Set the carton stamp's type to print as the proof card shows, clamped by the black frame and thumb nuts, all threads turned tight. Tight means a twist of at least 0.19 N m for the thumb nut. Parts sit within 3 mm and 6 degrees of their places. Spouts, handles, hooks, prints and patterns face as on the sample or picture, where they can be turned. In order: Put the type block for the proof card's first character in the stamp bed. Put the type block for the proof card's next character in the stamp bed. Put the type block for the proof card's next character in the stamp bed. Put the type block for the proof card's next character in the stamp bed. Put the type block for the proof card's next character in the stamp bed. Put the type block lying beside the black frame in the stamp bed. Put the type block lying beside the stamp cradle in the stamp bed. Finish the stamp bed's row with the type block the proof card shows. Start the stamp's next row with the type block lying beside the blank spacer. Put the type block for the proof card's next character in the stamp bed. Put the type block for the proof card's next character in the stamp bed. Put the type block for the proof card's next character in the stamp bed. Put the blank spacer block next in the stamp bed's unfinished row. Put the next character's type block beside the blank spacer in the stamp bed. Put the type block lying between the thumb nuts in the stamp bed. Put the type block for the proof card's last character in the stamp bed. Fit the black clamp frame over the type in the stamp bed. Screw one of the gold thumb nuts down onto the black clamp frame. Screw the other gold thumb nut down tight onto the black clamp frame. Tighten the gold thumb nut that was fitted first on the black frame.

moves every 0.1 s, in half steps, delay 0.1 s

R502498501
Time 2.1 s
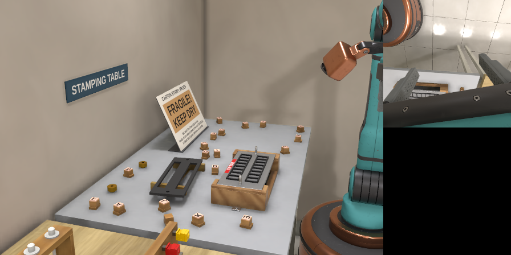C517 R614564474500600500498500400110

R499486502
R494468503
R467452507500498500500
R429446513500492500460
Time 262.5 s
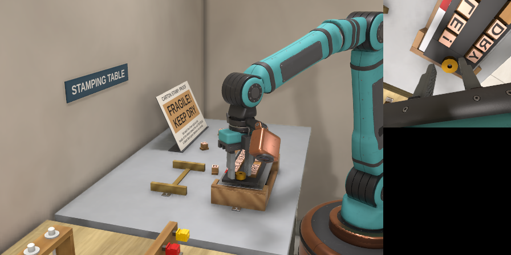C517 R530612501499600498589502545042

R504498505
R508498507
R508498507
R506498506
hold
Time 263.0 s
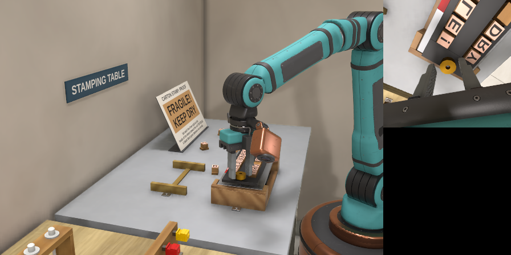C517 R531612502499600498589502545042

R503498504500500500493
hold
R502496501500500500493
hold
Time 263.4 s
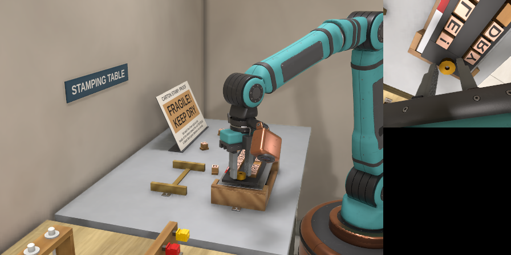C517 R531612502499600498589502545028

R502496501500500500493
hold
hold
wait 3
R502496501498544499500
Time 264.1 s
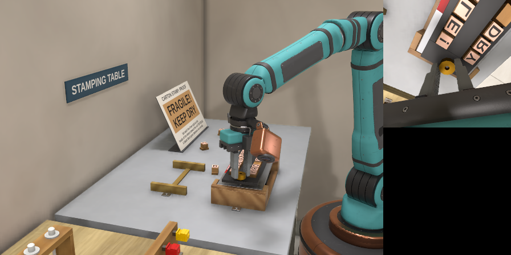C517 R531612502499600498589502545027

R502496501499588497500
R502496501499624497500
R502496501498630499500
R501496503498608499500
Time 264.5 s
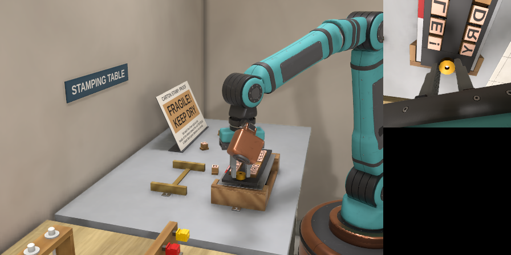C517 R531612502500600499600500499026

R501496503499580502500
R503496504499560502500
R504496502500550500493
R504496502500548500504
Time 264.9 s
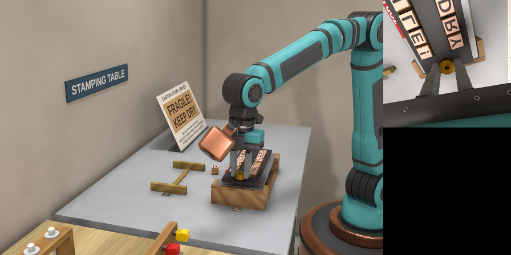C517 R531612502499600499589500454026

R502496501498548499500
R502496501498548499500
R502496501498548499500
R502496501498546499500
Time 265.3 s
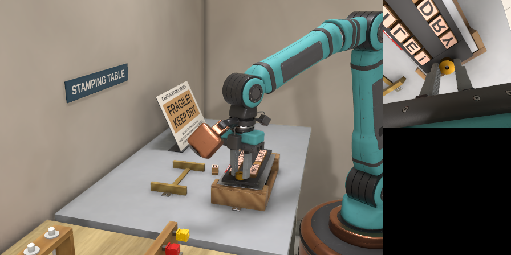C517 R531612502499600499574500433026

R504496502498546499500
R504496502498548499500
R504496502498548499500
R504496502498548499500
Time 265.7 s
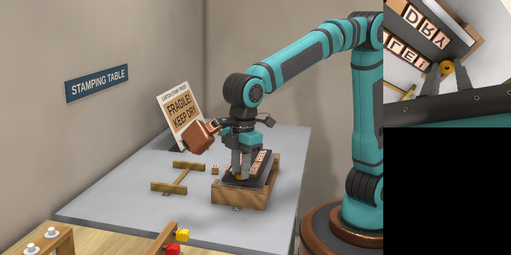C517 R531612502499600499555500416026

R502496501498548499500
R502496501500492500500
hold
hold
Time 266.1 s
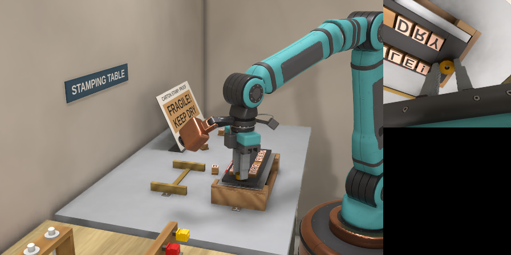C517 R531612502499600499542500409026

hold
hold
R501496503500524500500
R501496503500548500500
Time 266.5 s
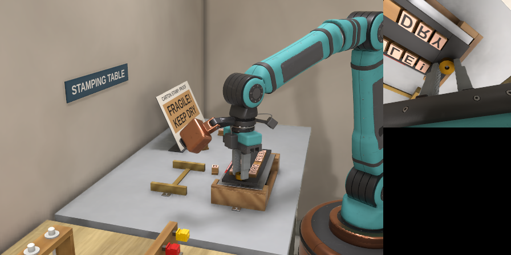C517 R531612502499600499548500412026

R502496501500550500500
R504496502
hold
hold
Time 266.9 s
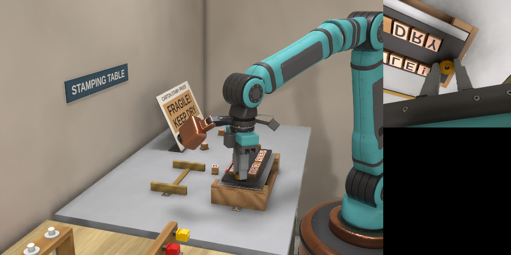C517 R530612502499600499528500404026

hold
hold
R504496502500502500510
R504496502500502500508
hold
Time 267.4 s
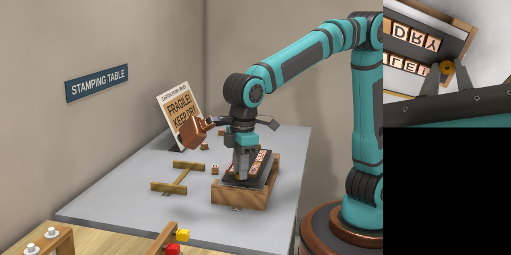C517 R531612502499600499528500404036

hold
R502488501
R502468501
R502434501
R506392501
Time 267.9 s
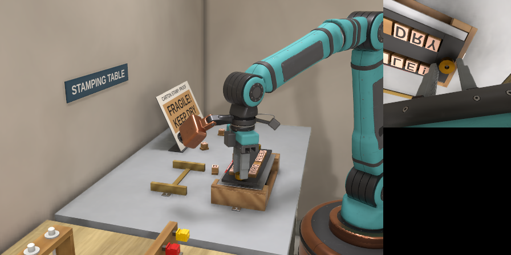C517 R531611502499600499527500404034

R512364500
R518348496499500497500
R524358493
R532378492
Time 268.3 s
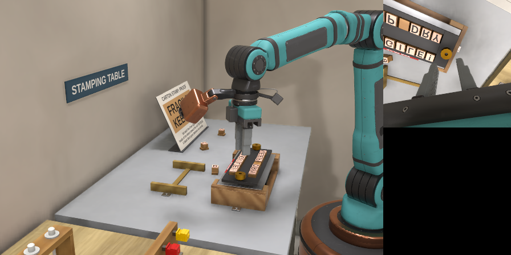C517 R532592502499600499527500404034

R537416491
R542460491
R535498490
R524522493
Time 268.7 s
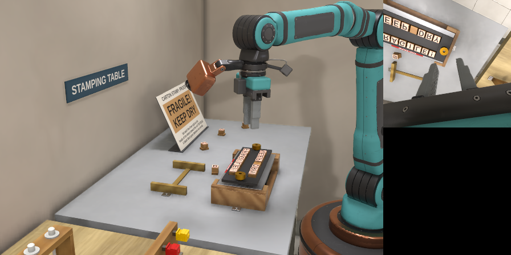C517 R537576500500600499527499404034

R513522498
R506514501
hold
hold
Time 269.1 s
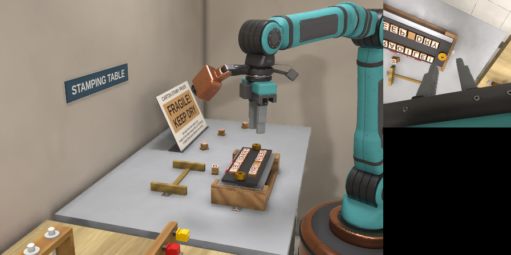C517 R540579499500600499527499404034

hold
hold
hold
hold
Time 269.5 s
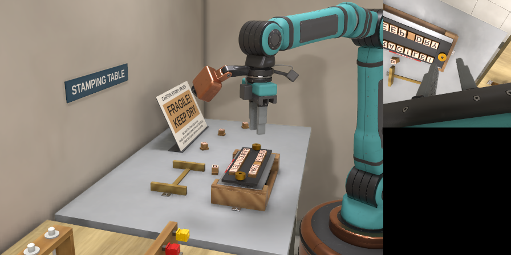C517 R540580499500600499527499404034

hold
hold
hold
hold
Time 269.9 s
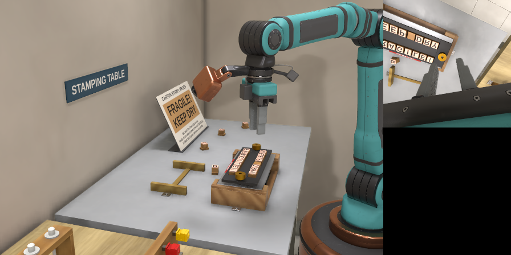C517 R540580499500600499527499404034

done
